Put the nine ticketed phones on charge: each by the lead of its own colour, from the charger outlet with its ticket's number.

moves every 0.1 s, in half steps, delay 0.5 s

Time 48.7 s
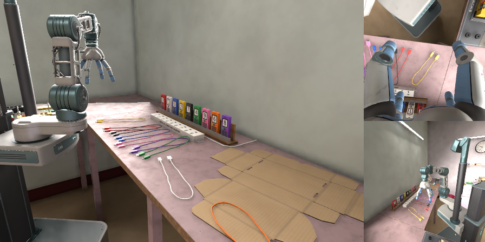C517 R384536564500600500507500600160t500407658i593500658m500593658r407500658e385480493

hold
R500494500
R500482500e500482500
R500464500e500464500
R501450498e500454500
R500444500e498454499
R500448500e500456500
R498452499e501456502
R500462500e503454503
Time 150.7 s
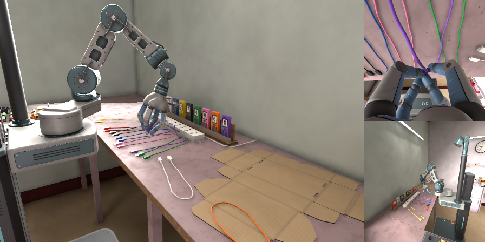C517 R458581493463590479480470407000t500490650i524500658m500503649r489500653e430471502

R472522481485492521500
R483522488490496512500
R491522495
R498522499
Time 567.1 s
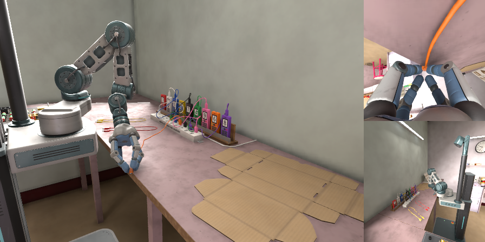C517 R452594436531566432565433464015t500481657i518500657m500516656r484500656e436485494

Re488498498
hold
Rt500504498i491501496m500495498r505500498e481500501
Rt500514493i476501487m500481489r519500489
Rt500525484i462501472m500467475r533500475
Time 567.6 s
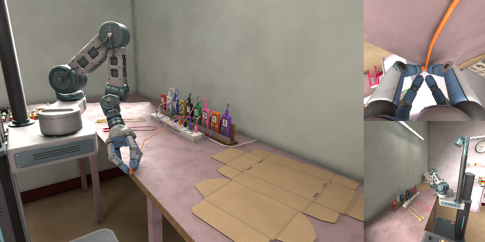C517 R452595436538566435559428462015t500482657i519500657m500516656r484500656e433486492

Rt500530479i455501463m500464469r536500469
R502500499t500529480i456501463m500467471r533500471
R502494501501502502500i457501464
R507488504501506504500t500526483i459501467m500470475r530500475e484478506
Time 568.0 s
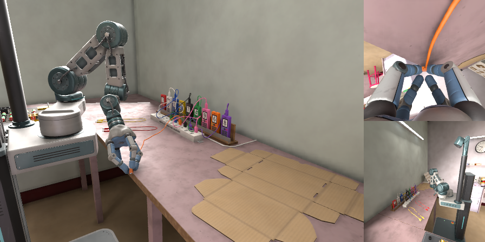C517 R452595436538566435559428462014t500482657i519500657m500515656r485500656e430486492

R512476510501510511500t500521487i465501475m500476482r524500482e464466514
R515466513504512516500t500516491i472501482m500483488r517500488e452460515
R521458519507514517500t500513494i476501486m500487492r513500492e454456513
R528458525512516516500t500512494i478501487m500489493r511500493e461464511
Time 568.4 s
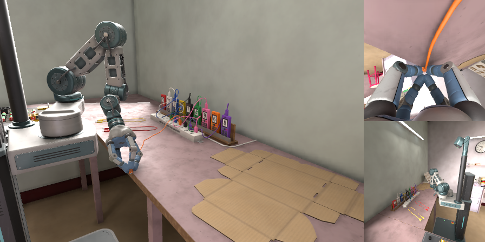C517 R452595436538566435559429462005t500484655i517500656m500508652r492500652e429486492

R538452534518516516500t500516492i473501484m500484490r516500490e462462507
R546450541525516514500t500519489i469501479m500479485r521500485
R553448547528516511500t500522487i465501475m500475482r525500482
R556448550531518509500t500525484i461501470m500472477r528500477
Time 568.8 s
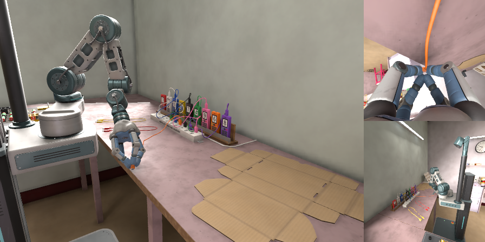C517 R453590437529569434561433457006t500484655i517500657m500509652r491500652e423479494

R555448548531518507500t500527482i458501466m500469474r531500474
R555450548532518505500t500528481i456501463m500467471r533500471
R555450548532518503500i456501463
R555450548532520503500i456501463
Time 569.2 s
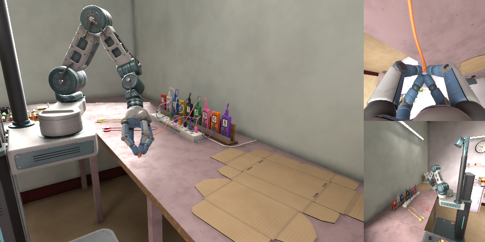C517 R460581444514579441562447443007t500483656i517500657m500509653r491500653e415472496

R555450548533522502500
R554452550534522500500
R551456551534522498500
R551460551535522496500
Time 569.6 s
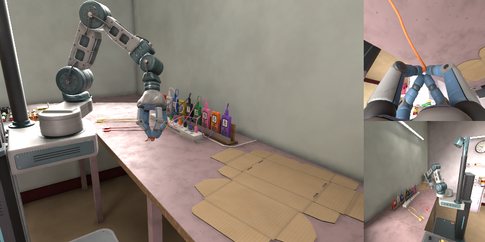C517 R471570456502591459556465425005t500484655i517500656m500508652r492500652e415468496

R552472549533522493500
R550486549531522488500
R549496552529524486500
R550502555530524482500i456501463
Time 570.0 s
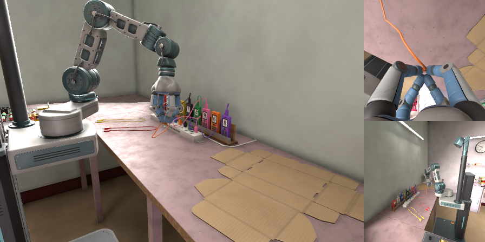C517 R482560467497598481545484412005t500484655i517500656m500508652r492500652e421468494

R552506557529524480500i456501463
R550508557529526480500i456501463
R549508559529526480500i456501463
R551508559528524477500i456501463
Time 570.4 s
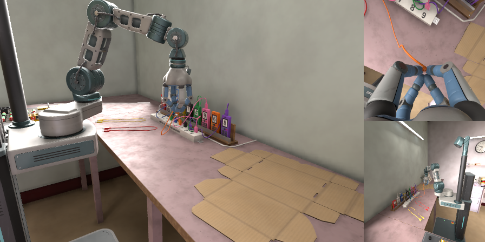C517 R493554479500600504530503405005t500484655i517500656m500508652r492500652e425468490

R551508559524524476500
R550506561524524476500
R549506559522524475500e496512513
R546508554520522475500
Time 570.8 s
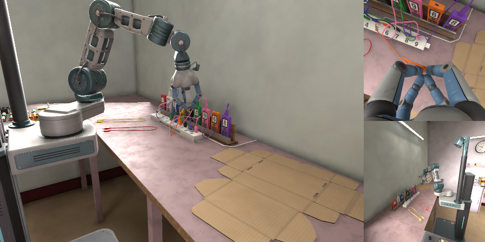C517 R504554491515597521515519403005t500484655i516500656m500508652r492500652e428469488

R533506541515518479500
R524504526510512486500
R513502512
Rt500524485i462500471m500473478r527500478
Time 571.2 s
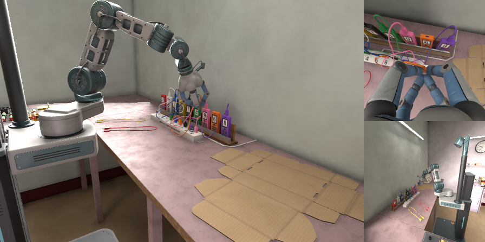C517 R515555504534588533504534406005t500484655i516500656m500508652r492500652e429469488

R500500500501502498500t500519489i468500478m500480485r520500485
Rt500514493i476500486m500487492r513500492
Rt500512494i478500487m500489493r511500493
R502502501t500514493i476500486m500487492r513500492
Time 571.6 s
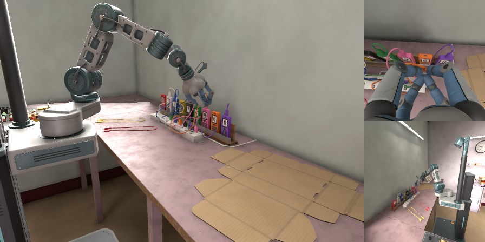C517 R523556513550578537498544410005t500484655i516500656m500508652r492500652e428471491

R507504504t500515492i474500484m500485490r515500490
R516508511t500516492
R528514519m500484490
R539516524498498499500
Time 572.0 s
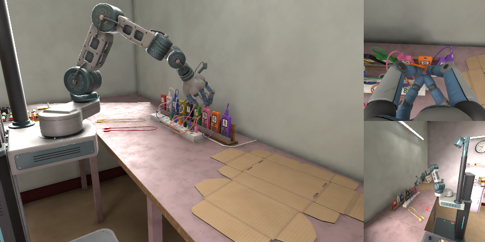C517 R523556514551577537497545411006t500483656i517500657m500509652r491500652e428471491

R539520524
R532520520498498499500
R519518514r516500490
R509514505
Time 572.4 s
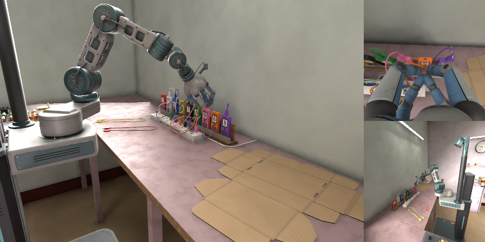C517 R525557515551577537497545411007t500483656i517500657m500509653r491500653e430472491

R502516501
R501514498
R500512500t500518490i471500482m500482488r518500488
R500514500t500521487i466500477m500477483r523500483
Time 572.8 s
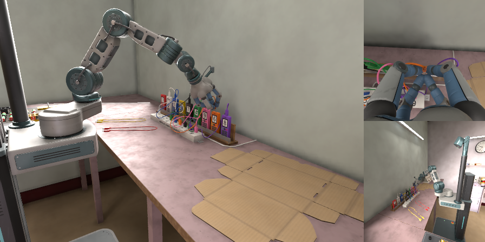C517 R532561519551578537498544410007t500483656i517500657m500509653r491500653e437476493

Rt500525484i462500471m500472478r528500478
R498514499t500527482i458500466m500469474r531500474
Rt500530479i454500460m500465468r535500468
Rt500533476i451500454m500462463r538500463
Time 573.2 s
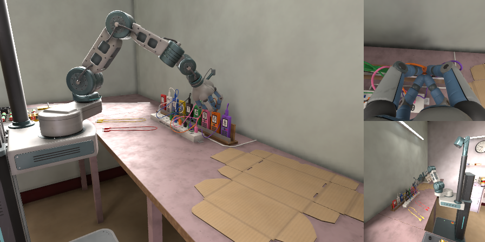C517 R534563520551577537499544410007t500483656i517500657m500509653r491500653e439477493

hold
R498506499
R498500499
R499494502
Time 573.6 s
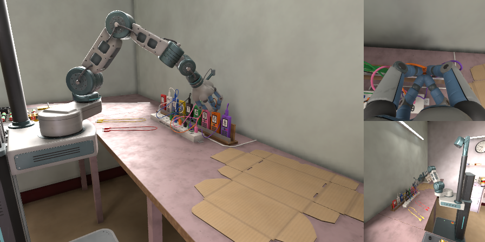C517 R534563520552577537499544410005t500484655i517500657m500508652r492500652e439477493

R496490505
R496492507t500528480i456500462m500467470r533500470
R493498508t500524485i461500471m500473478r527500478
R494500507t500519489i468500478m500479485r521500485
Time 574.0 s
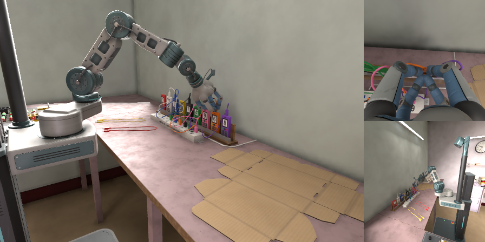C517 R534563520552577537499544410005t500484655i517500657m500508652r492500652e439477493

R496502507t500515492i474500484m500485490r515500490
R496508505
R499514504
R500514500
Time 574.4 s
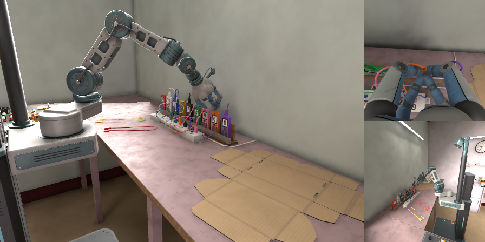C517 R533562521551578537499544410005t500484655i517500657m500508652r492500652e438476493

R498514499t500517491i471500482m500482488r518500488
R500514500t500521488i466500477m500477483r523500483
Rt500524485i461500471m500473478r527500478
Rt500527482i458500466m500469473r531500473
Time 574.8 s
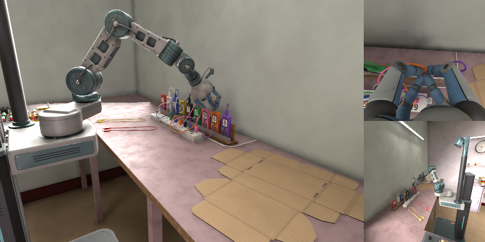C517 R532563522551578537499543410006t500483656i517500657m500509653r491500653e438476494

Rt500530479i454500460m500465468r535500468
Rt500533476i451500454m500462463r538500463
R500506500
R501498498m500463464
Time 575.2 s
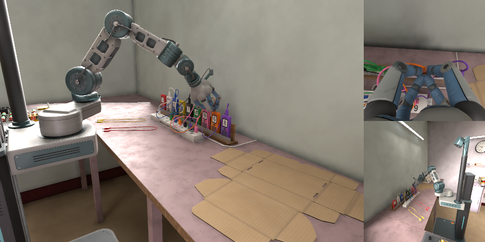C517 R532563523552577537499544410006t500483656i517500657m500509653r491500653e438477494

R503494497r537500464
R504490495
R504492493t500528481i456500462m500467471r533500471
R507498492t500524485i461500470m500473478r527500478
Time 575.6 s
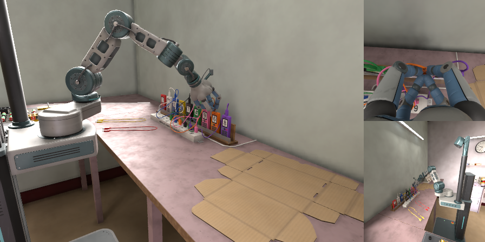C517 R532563523552577537499544410005t500484655i517500657m500508652r492500652e438477494

R506508493t500519489i468500478m500479485r521500485
R501514496t500515492i474500484m500485490r515500490
R498514499
R498514499
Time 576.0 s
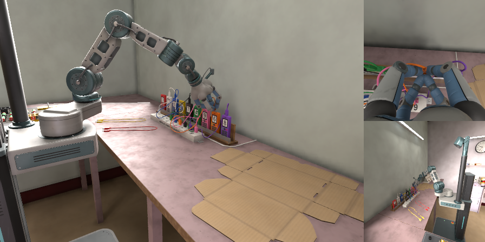C517 R532562522551578537499544410004t500484655i517500657m500508652r492500652e438476494

Rt500519489i468500479m500479485r521500485
Rt500522487i463500474m500475481r525500481
Rt500526484i459500469m500471476r529500476
Rt500528481i456500463m500467471r533500471
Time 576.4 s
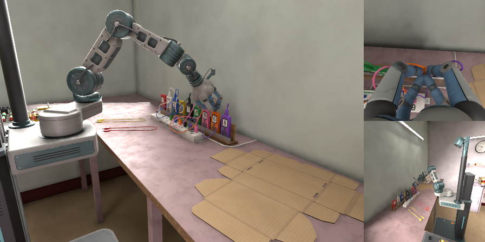C517 R533563521551578537499544410006t500484655i517500657m500509653r491500653e439477493

Rt500533476i451500454m500462463r538500463
R499506502
R500500500
R500494500
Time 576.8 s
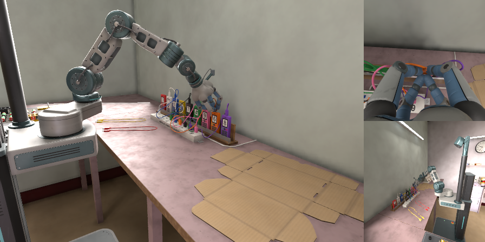C517 R533564520552577537499544410006t500484655i517500657m500509652r491500653e439477493

R500490500
R500490500t500528481i455500462m500467471r533500471
Rt500523485i461500470m500473478r527500478
Rt500519490i467500478m500479485r521500485
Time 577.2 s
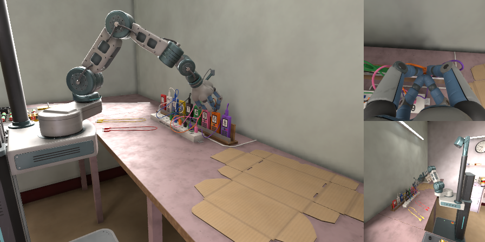C517 R533564521552577537499544410004t500484655i517500657m500508652r492500652e439477493

Rt500514493i474500484m500485490r515500490
hold
R499500502500508500500e489508509
R499500502500516500500e485506514
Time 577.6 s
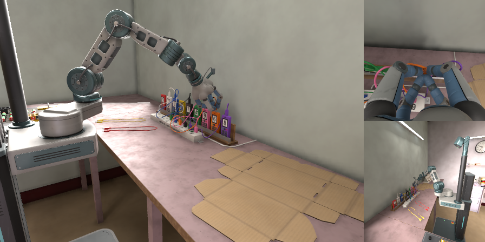C517 R533562521551578537499544410004t500484655i517500657m500508652r492500652e439476493

R497500503500520500500t500517491i471500482m500482488r518500488
R499500502500520500500
R499500502500512500500t500515492i473500484m500484490r515500490
hold
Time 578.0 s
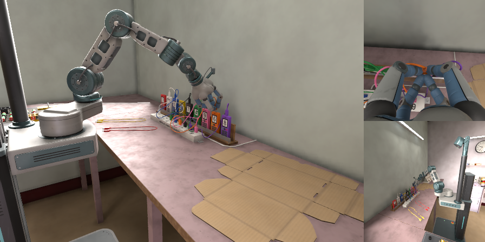C517 R533562521551578537499543410006t500483655i517500657m500509653r491500653e439476493

R501500498
hold
hold
R500502500
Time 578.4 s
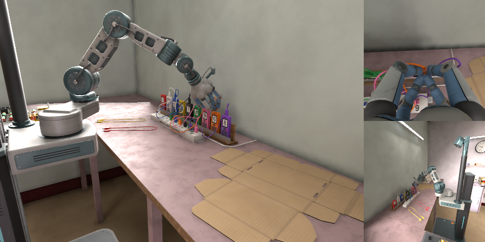C517 R533562521555578530487544411006t500484655i517500657m500509653r491500653e435476496

R500506500
R500512500
R500514500
R501512498
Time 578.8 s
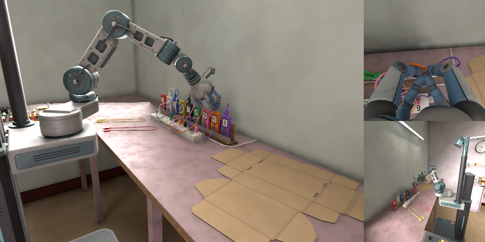C517 R533562521556578529485544411006t500483655i518500657m500509653r491500653e435476497

R500512500t500519489i468500478m500479485r521500485
R500512500t500522487i463500474m500475481r525500481
Rt500525484i459500468m500470476r529500476
Rt500528481i455500463m500467471r533500471
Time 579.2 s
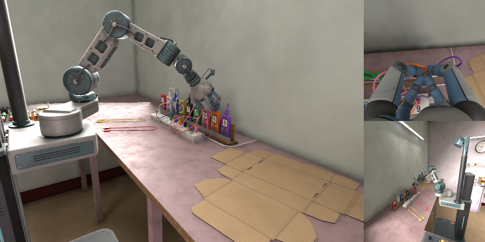C517 R533563521556578529486544411006t500483655i518500657m500509653r491500653e435477497

R500512500t500531478i452500457m500464466r536500466
Rt500532476i451500454m500462463r538500463
R500504500t500532477
R498496499
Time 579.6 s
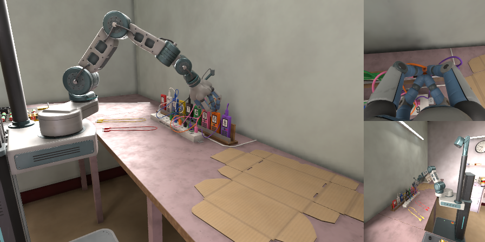C517 R533564521556577529486544411006t500484655i517500657m500509652r491500652e435477497

R498492501
R496490505t500530479i453500457m500465467r535500467
R495492509t500525484i458500466m500470475r530500475
R495498511t500520488i464500474m500476482r524500482
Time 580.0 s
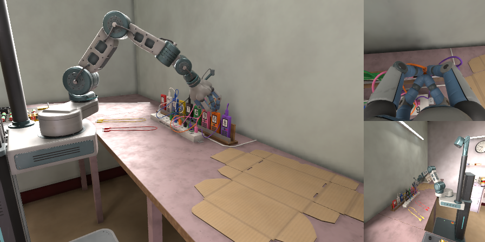C517 R533564521556577530486544411004t500485654i517500657m500508652r492500652e435477496

R496508507t500515492i471500481m500483488r517500488
R497514503t500514493i473500483m500485490r515500490
R498516501i473500484
R500512500
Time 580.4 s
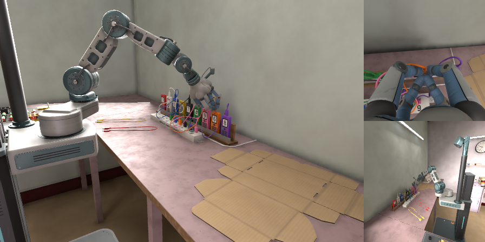C517 R533562522556578529485544411004t500485654i517500657m500508652r492500652e435476497

R500512500t500518490i468500479m500479486r521500486
Rt500522487i463500473m500475481r525500481
Rt500525484i459500468m500471476r529500476
R500512500t500528481i455500462m500467471r533500471
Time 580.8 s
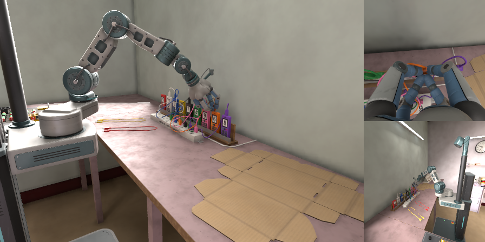C517 R532564523556578529486544411006t500484655i518500657m500509653r491500653e434476497

Rt500532476i450500453m500462463r538500463
R500506500
R500500500t500531477
R500494500
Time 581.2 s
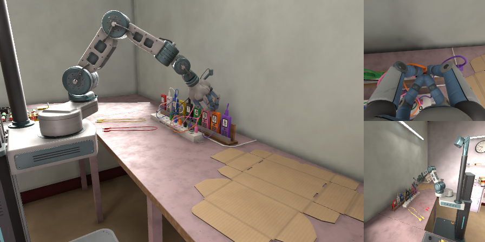C517 R532564523556577529486544411005t500484655i518500657m500509653r491500652e434476497

R500490500
R500490500t500526482i454500461m500467470r533500470
Rt500522487i460500470m500473478r527500478
Rt500517491i466500477m500479485r521500485
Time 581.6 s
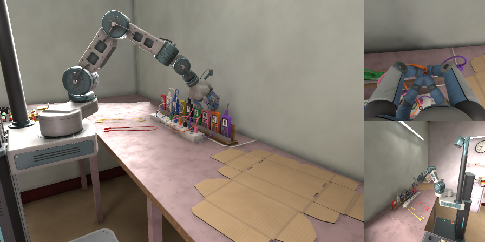C517 R532564523556577529486544411003t500486654i518500657m500508652r492500652e434476497

Rt500513494i473500483m500485490r515500490
R500500500500502500500
R502500499500508500500
R504500495501514498500
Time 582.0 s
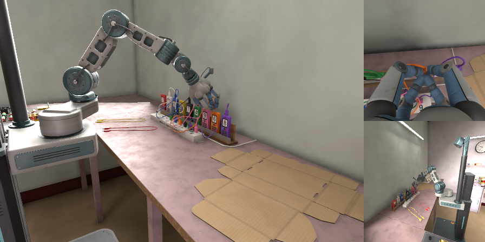C517 R532562523556578529485544411003t500486654i518500657m500508652r492500652e434476497

R506500493501516498500
R506500493500516500500
R503500497500512500500
R501500498
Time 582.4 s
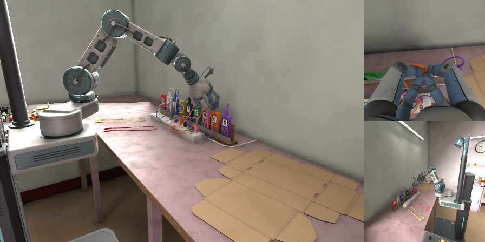C517 R532562523556578528484544411005t500484655i518500657m500509653r491500653e434476498

hold
hold
R500502500
R498506499
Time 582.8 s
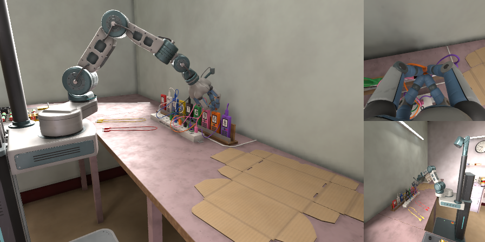C517 R533562521559578522475544414005t500484655i518500657m500509653r491500653e433476499

R499510498
R499512498
R500512500
R500512500t500516492i469500481m500482488r518500488
R500512500t500520489i465500476m500477483r523500483
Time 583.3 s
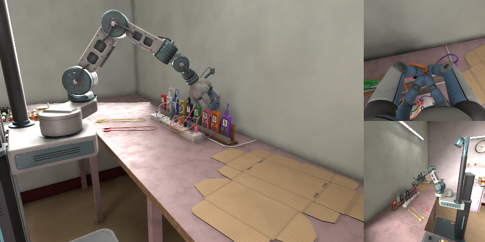C517 R533562521560577522474544414005t500484655i518500657m500509653r491500653e432476500

Rt500523485i460500470m500472478r527500478
Rt500526483i456500465m500469474r531500474
Rt500528480i453500459m500465469r535500469
Rt500531477i450500453m500462463r538500463
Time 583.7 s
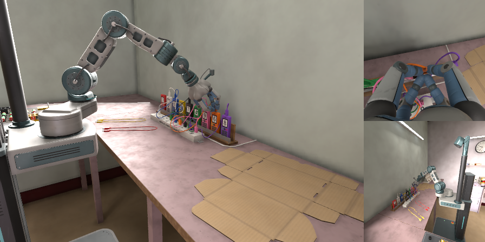C517 R533564521560577522474544414005t500484655i518500657m500509653r491500653e433476500

R498504499
R498496499497500503500t500530478
R500492500494500500500
R500490500492500498500t500527481i451500457m500465467r535500467
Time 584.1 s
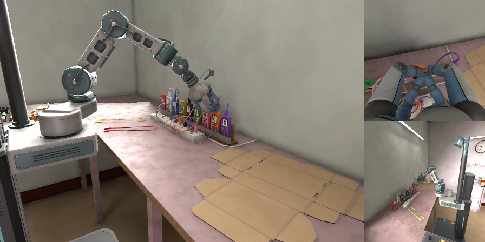C517 R533564521560577522474545414004t500486654i518500657m500509652r492500652e433476500

R500494500494500498500t500523485i456500465m500470474r530500474
R500496500t500518489i462500473m500476482r524500482
Rt500514493i469500480m500483488r517500488
Rt500512494i472500483m500485490r515500490
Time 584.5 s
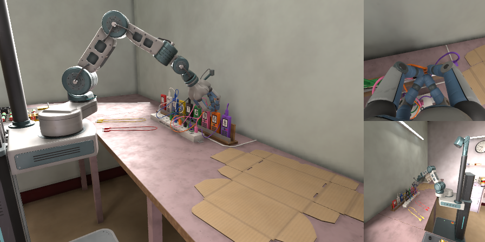C517 R533564521560577521474544414002t500487654i518500657m500508652r492500652e433476500

hold
R502502501
R503504503
R504508501
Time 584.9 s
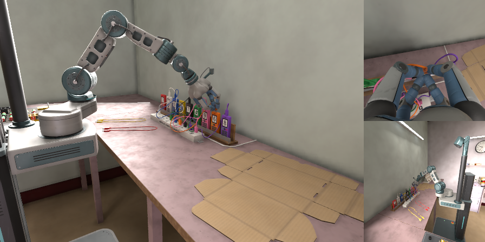C517 R533562521560578518474541412003t500487654i519500658m500508652r492500652e432476501

R500512500
R500512500
R500512500t500515492i468500480m500482488r518500488
R500512500t500518489i463500475m500477483r523500483
